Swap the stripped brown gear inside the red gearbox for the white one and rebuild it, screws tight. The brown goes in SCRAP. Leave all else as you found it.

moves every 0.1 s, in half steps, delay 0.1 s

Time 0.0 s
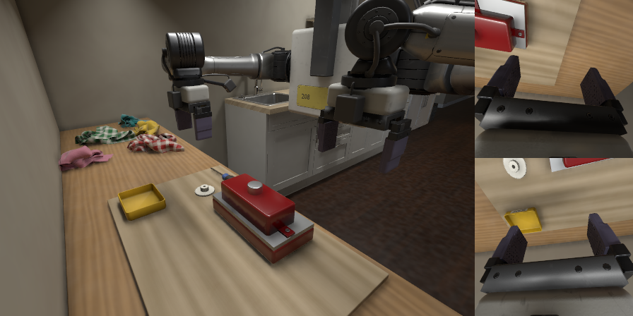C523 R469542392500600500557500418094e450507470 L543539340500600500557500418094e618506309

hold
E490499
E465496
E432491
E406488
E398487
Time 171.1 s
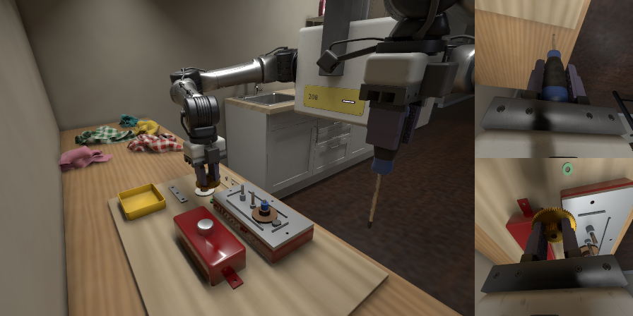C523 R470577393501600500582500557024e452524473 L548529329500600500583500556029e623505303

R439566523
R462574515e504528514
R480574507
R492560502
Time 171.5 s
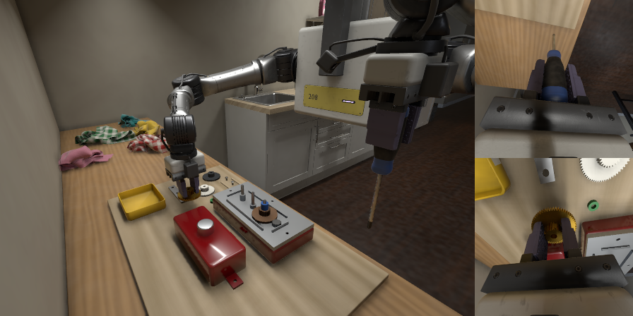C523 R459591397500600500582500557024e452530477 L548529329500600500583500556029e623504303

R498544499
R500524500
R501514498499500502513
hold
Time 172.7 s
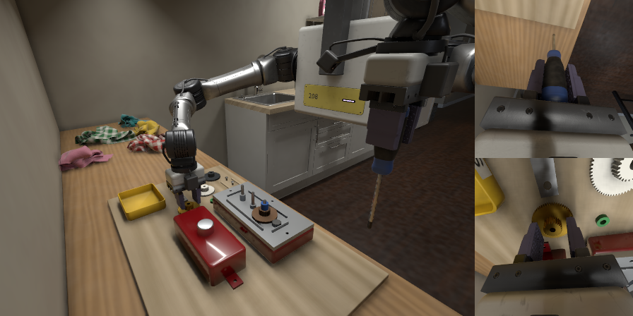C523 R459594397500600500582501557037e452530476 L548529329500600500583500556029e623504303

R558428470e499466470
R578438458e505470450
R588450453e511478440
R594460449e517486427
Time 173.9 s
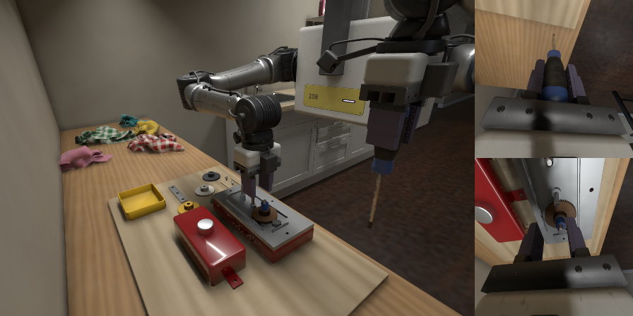C523 R509573371499600500582501557037e466524439 L548529329500600500583500556029e623504303

hold
hold
hold
hold
R500506500
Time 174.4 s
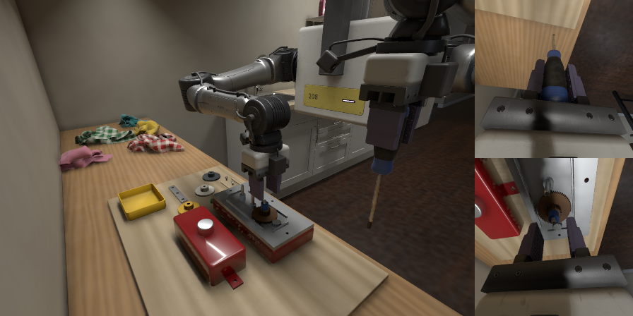C523 R510573370499600500582500557037e466524439 L548529329500600500583500556029e623504303

R500516500
R500528500
R500534500
R498536499
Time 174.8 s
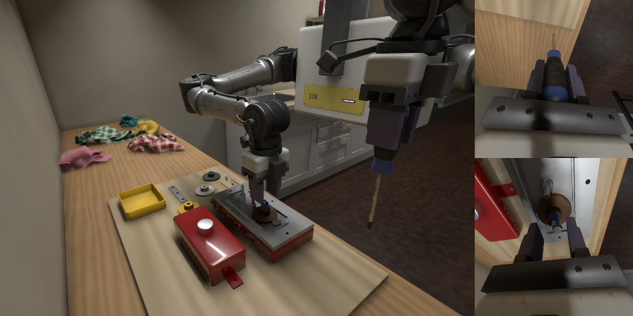C523 R510577370500600500582500557037e467527439 L548529329500600500583500556029e623504303

R500532500
R500522500
R500512500
hold
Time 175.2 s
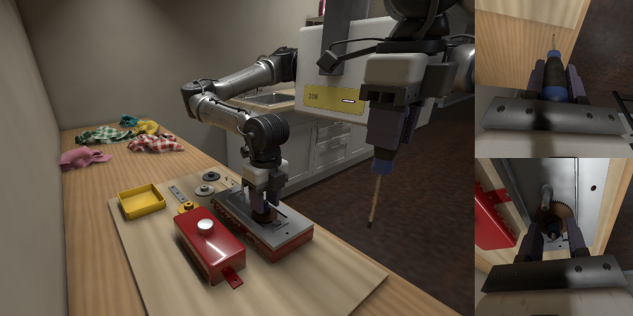C523 R510583370500600500582500557037e467530439 L548529329500600500583500556029e623504303

hold
R500500500500500500463
hold
hold
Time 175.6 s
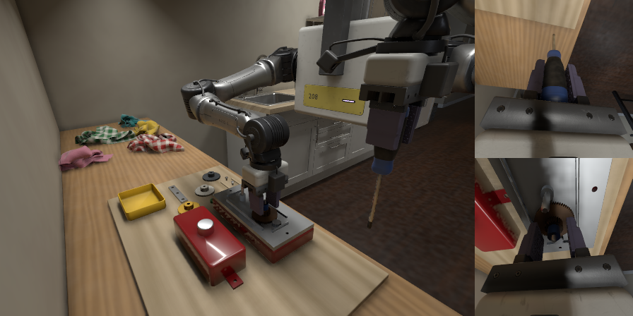C523 R510583370500600500582500557035e467530439 L548529329500600500583500556029e623504303

hold
hold
hold
hold
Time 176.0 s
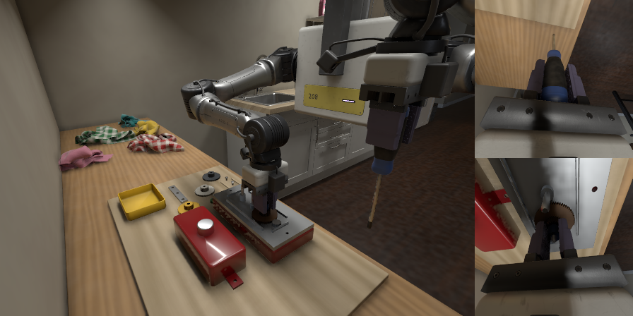C523 R510583370500600500582500557017e467530439 L548529329500600500583500556029e623504303

hold
R500492500e498488499
R500484500
R498472499
R500464500
R499462502
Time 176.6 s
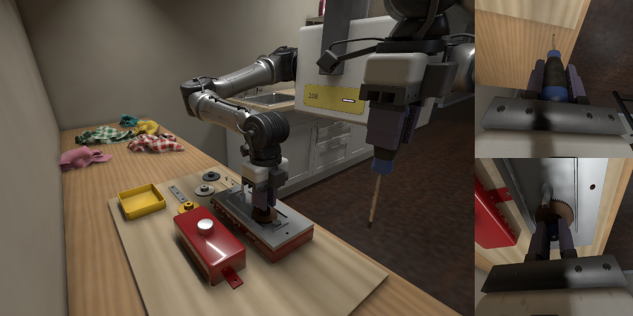C523 R510580370500600500582500557017e467527439 L548529329500600500583500556029e623504303

R497468505
R489476519
R480484537
R466492561
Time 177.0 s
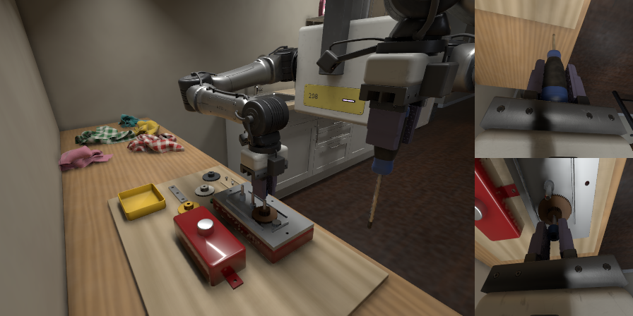C523 R509573373499600500582501557017e464524442 L548529329500600500583500556029e623504303

R456496581501500498500
R451500594
R450504596e458490600
R451512594e465496604
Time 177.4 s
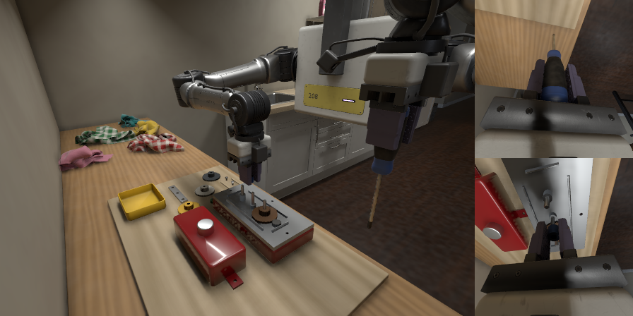C523 R500573389500600500582500557017e455523461 L548529329500600500583500556029e623504303

R451522589e474502600
R454540584
R459554574
R472564555
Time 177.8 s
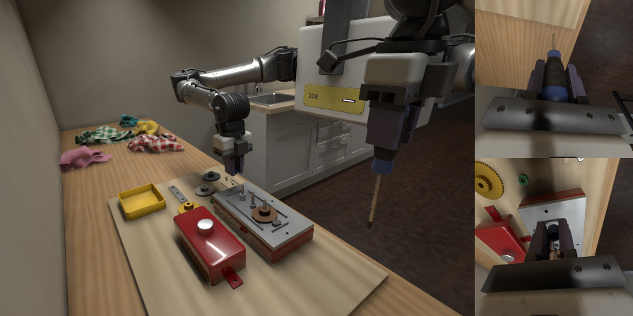C523 R490579407500600500582500557017e451526481 L548529329500600500583500556029e623504303

R481570535
R491574516
R497570505
R500558500
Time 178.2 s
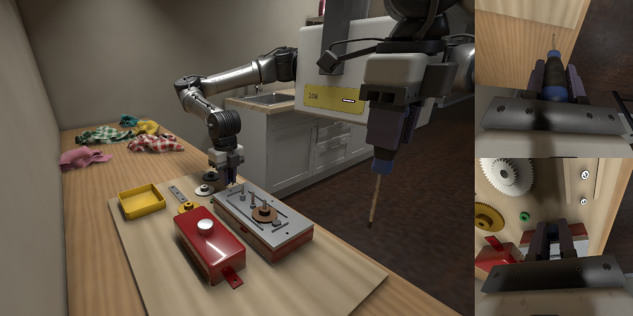C523 R486593414500600500582500557017e452533486 L548529329500600500583500556029e623504303

R500544500
R498526499
R500514500500500500513
hold
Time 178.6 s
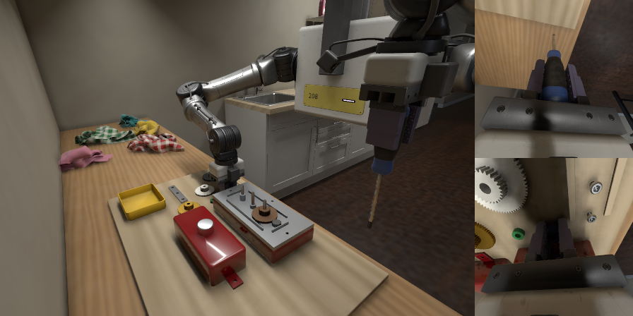C523 R486601414500600500582500557017e453537486 L548529329500600500583500556029e623504303

R500502500
hold
R502500501
R502490501
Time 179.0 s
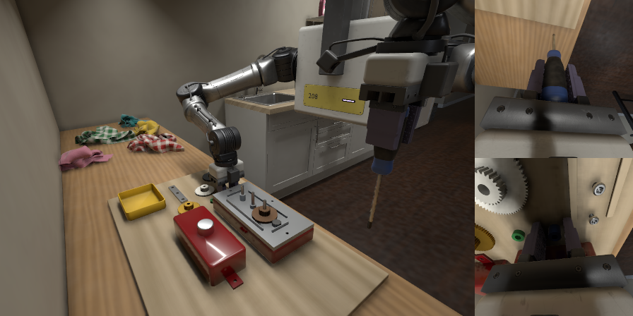C523 R486601413500600500582500557029e453537486 L548529329500600500583500556029e623504303

R502478501
R503456499
R503438495500500500512
R507424483e491460484
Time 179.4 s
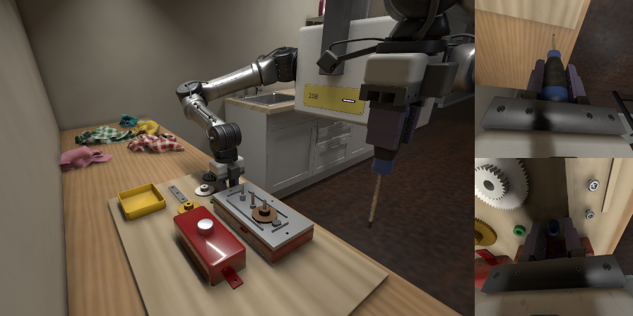C523 R487595414500600500582500557030e452533486 L548529329500600500583500556029e623504303

R514420471e493452464
R528424449e499464440
R538436432e507470417
R546452416e515480403
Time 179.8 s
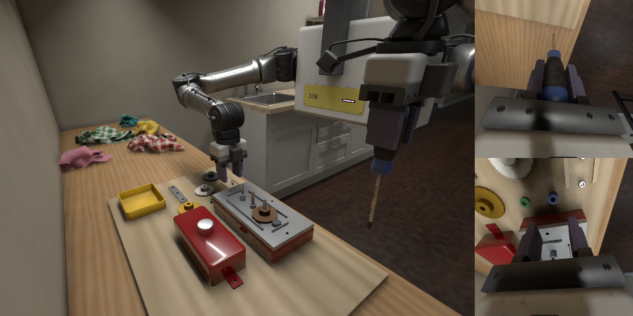C523 R491580406500600500582500557042e452525475 L548529329500600500583500556029e623504303

R548464410
R550478405
R551490403
R552498405
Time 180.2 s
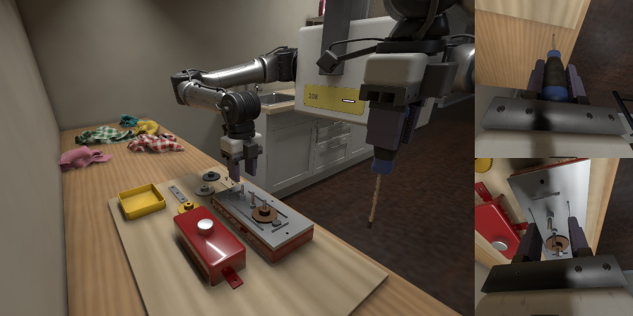C523 R501573387500600500582500557042e458524454 L548529329500600500583500556029e623504303

R547500414
R536502435
R523502458
R511502481
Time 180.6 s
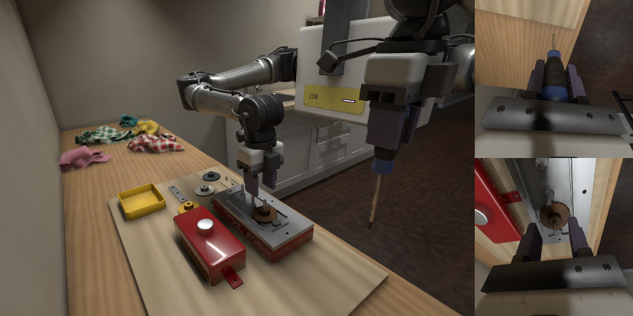C523 R509573372500600501582500557042e466525440 L548529329500600500583500556029e623504303

hold
hold
hold
R500510500
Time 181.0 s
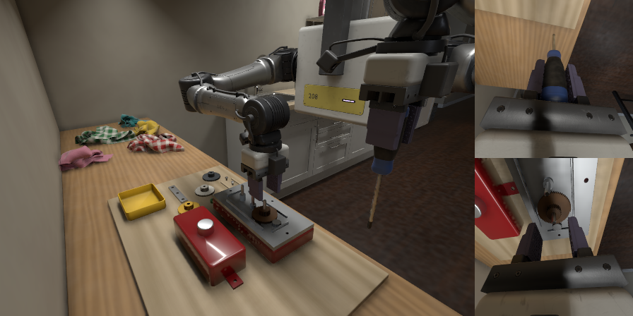C523 R510573370500600500582500557042e466525439 L548529329500600500583500556029e623504303

R500520500
R500536500
R500548500
R500552500
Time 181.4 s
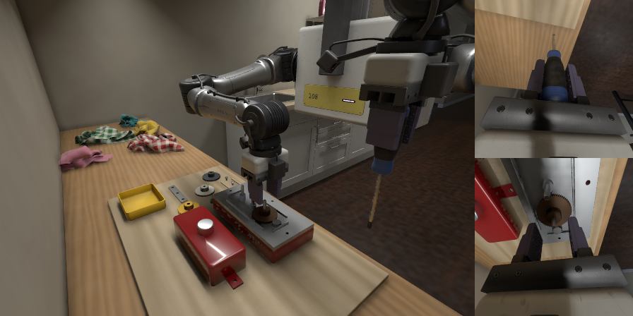C523 R510579370500600500582500557042e467528439 L548529329500600500583500556029e623504303

R500544500e504516500
R500528500
R498516499
R500508500
